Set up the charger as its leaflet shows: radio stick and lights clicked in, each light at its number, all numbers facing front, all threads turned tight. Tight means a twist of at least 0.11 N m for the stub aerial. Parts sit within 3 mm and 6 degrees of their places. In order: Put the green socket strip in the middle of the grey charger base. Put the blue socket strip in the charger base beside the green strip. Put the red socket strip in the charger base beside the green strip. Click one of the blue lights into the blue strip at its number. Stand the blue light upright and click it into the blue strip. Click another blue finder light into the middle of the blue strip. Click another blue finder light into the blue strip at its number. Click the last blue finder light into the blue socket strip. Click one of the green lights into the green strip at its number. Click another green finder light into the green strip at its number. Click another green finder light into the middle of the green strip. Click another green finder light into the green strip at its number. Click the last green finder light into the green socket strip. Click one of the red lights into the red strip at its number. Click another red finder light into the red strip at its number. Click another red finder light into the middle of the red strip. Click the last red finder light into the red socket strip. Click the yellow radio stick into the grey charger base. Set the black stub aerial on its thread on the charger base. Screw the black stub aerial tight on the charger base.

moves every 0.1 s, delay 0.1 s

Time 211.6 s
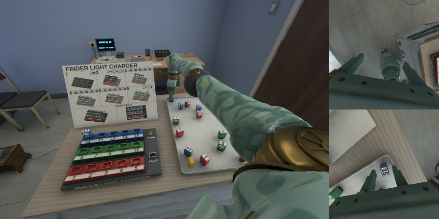C539 R511609414499600500522500597045e527547343 L379561216499600499546501589110e392517146 E456539

R500487499500500500508e514486505
R501490499e509491503
hold
hold
R501498500
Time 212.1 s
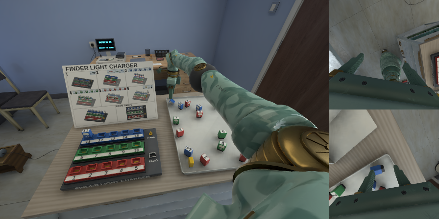C539 R511605414500600500522500598053e531543344 L379561216499600499546501589110e392517146 E456539

R501490499
R501483499
R501487499
R500495500
hold
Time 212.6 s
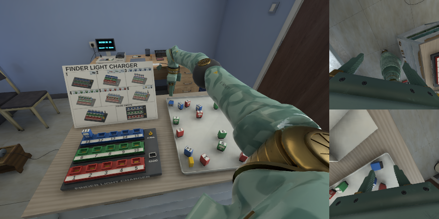C539 R511600414500600500522500597053e534540345 L379561216499600499546501589110e392517146 E456539

hold
R503499498500516500500
R507499498499532500497
R509499498499542500500
R509501497499546500500
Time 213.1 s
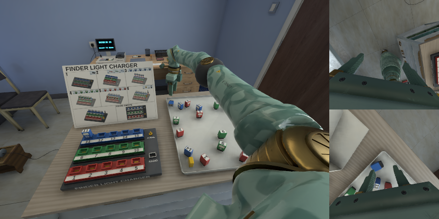C539 R513600414500600500552500586050e535539345 L379561216499600499546501589110e392517146 E456539

R509500496499548500500
R508499496499549500500
R506500495499550500500
R504500493499550500500
R502500493499549500500
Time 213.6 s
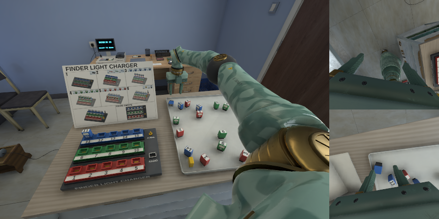C539 R517601411500600500599500511050e544537345 L379561216499600499546501589110e392517146 E456539

R500499492499549500497
R497500492499549500500
R496500493499550500500
R495500494499550500500
R494499494499548501500
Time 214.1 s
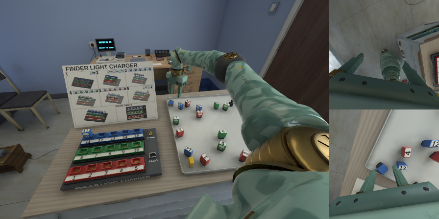C539 R516601408500600500568500426047e550536345 L379561216499600499546501589110e392517146 E456539

R494500494499548501500
R493500494499547500500
R492500493499538500500
R491500493499527500500
R495500496500514500500
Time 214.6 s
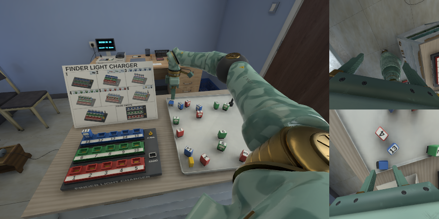C539 R512601405500600500494500400047e552536345 L379561216499600499546501589110e392517146 E456539

R498499498500504500500
hold
hold
R497499502501509508497
R495498506503517516500
